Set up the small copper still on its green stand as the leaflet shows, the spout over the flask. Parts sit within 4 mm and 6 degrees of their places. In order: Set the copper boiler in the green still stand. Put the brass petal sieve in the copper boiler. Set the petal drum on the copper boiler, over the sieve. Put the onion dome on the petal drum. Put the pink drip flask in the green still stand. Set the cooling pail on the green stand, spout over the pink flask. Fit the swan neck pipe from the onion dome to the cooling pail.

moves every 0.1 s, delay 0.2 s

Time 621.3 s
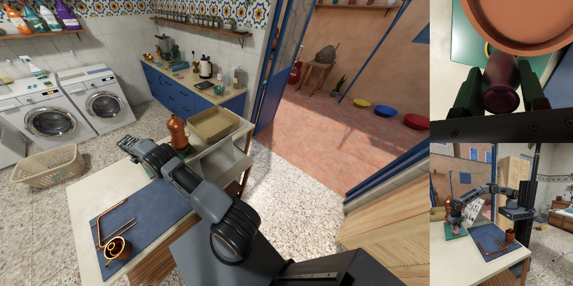C546 R394678381507598516591500459041e454600325

hold
hold
R501500501
R503502502
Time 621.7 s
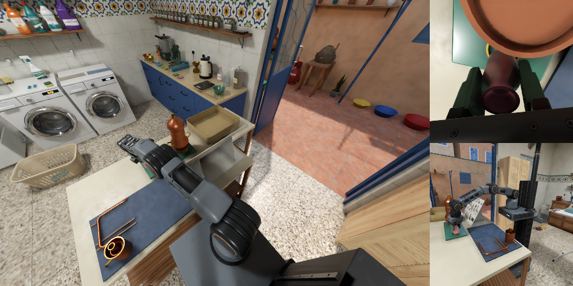C546 R394678381507599515591500458041e454602325

R503503503
R503502503
R503502503
R503502503
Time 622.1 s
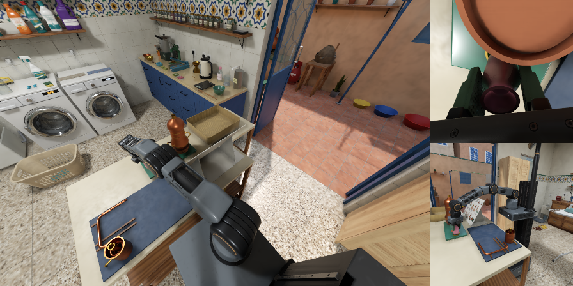C546 R395679382507599515591500459041e455602326

R503503502
R502503502
R501503501
R501504501
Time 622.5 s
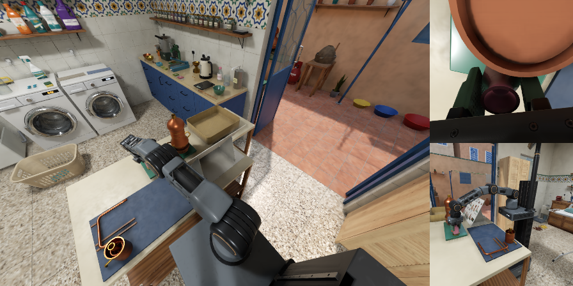C546 R397680383507599515591500459041e455602326

R500504500
R500504500
R500504500
R500504500
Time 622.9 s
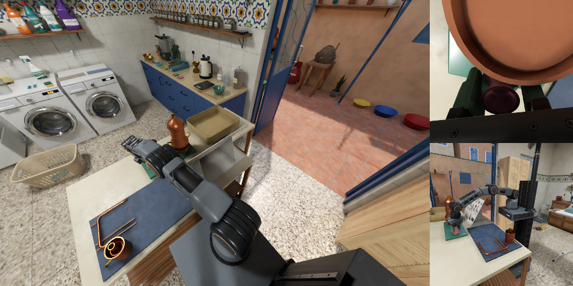C546 R397682384507599515591500459041e455603327

R500504500
R500500500
hold
hold
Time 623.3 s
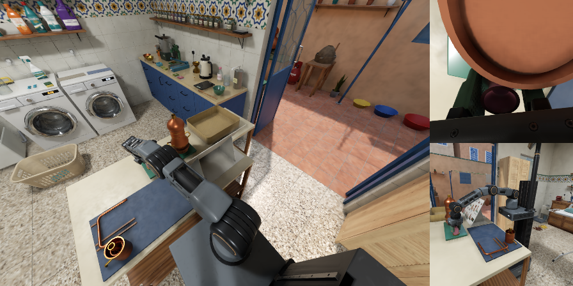C546 R397683384507599516591500459041e455604327

hold
hold
hold
R500500500500500500512
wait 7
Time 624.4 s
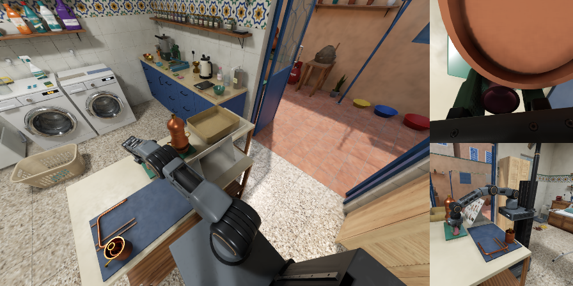C546 R397683384507599516591500459041e455604327

hold
hold
R500497499
R500489498
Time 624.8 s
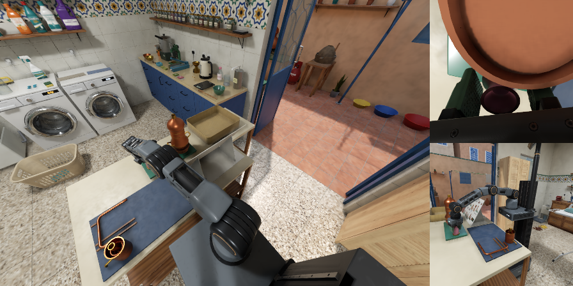C546 R397683384507599516591500459053e455604327

R499479497
R498471496
R498468491500499500491
R500472481
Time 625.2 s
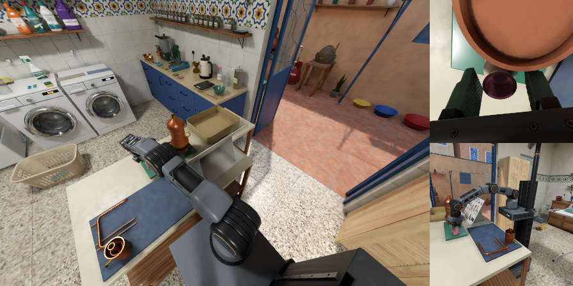C546 R396677383507599516591500459053e455600326

R501479472500497500500
R502486467499490500500
R503491464498484500500
R504494460497482500500
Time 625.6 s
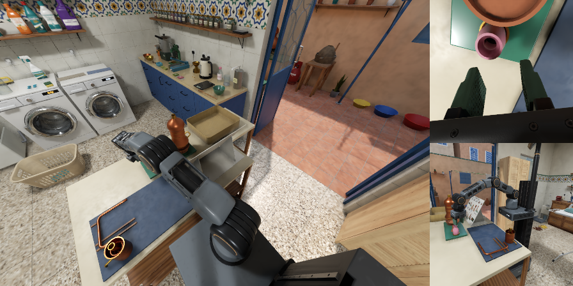C546 R396666374506599516593500462044e457587321

R504495456497481500500
R505496452497481500500
R506497450498481500500
R506497449498481500500
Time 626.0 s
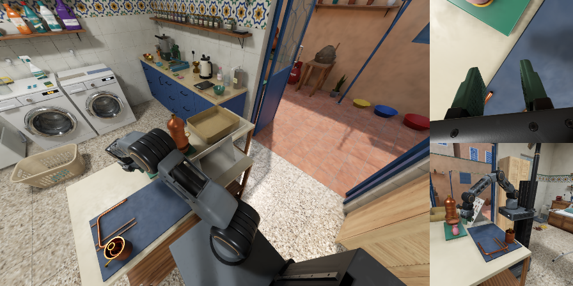C546 R398664356502599514599500489044e459573313

R505497449497482500500
R505498448497482500500
R506498448497481499500
R506498448497481499500
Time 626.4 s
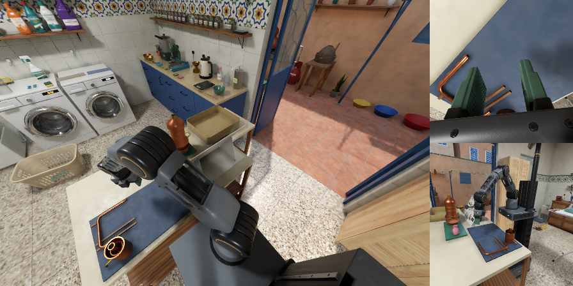C546 R401663334498599511599500516044e463563303

R505497449497481499500
R506497449498482498500
R506497448498482498500
R506498448498481499500
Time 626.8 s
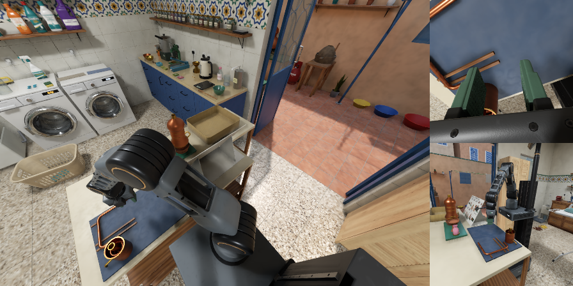C546 R403662312497600507590500543044e466557293

R506498449497481499500
R506498449497481498500
R506498450498482498500
R505497454498484499500
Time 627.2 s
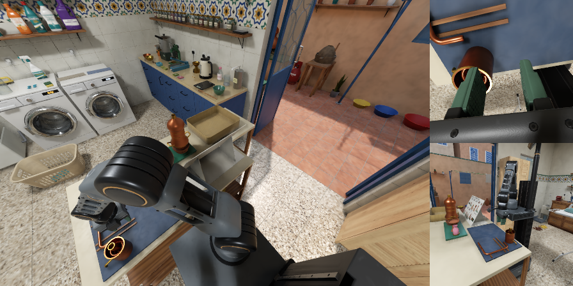C546 R406661290498600503575500566044e468553284

R505498460498486499500
R504499471498489499500
R502499482499493499500
hold
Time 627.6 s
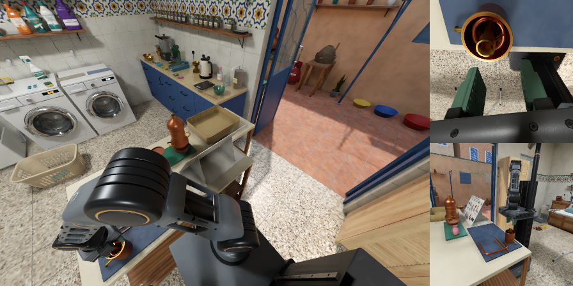C546 R408660271499600501557500582044e470552276

R500500498
hold
hold
R492503505
R485506510
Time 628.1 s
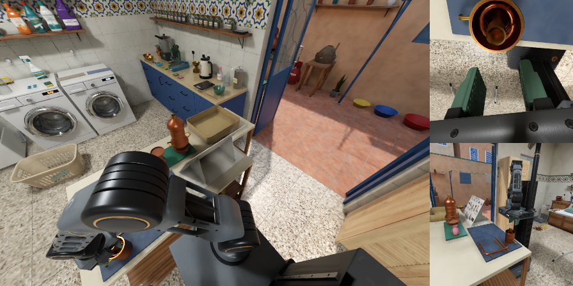C546 R409660268500600500554500584044e470552274

R482512513
R485516511
R490519507
R495521503
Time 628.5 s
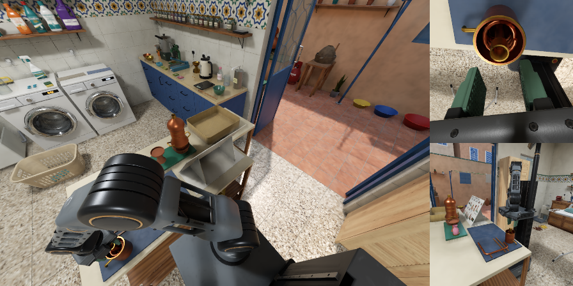C546 R404662271500600500554500584044e466555275

R498520501
R500516501
R501509500
R501503500
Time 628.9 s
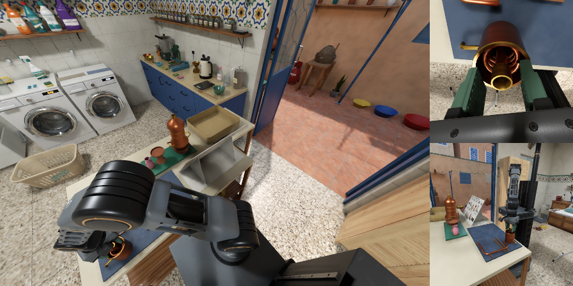C546 R401671273500600500554500584044e460561276

hold
R500500500499500500460
R500500500499500500460
R500500500500500500460
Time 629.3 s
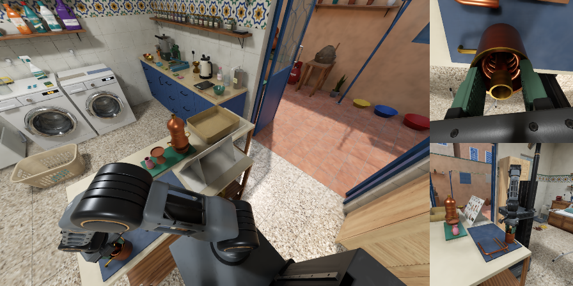C546 R401673273500600500554500584044e458562276

hold
hold
R500500500500500500463
hold
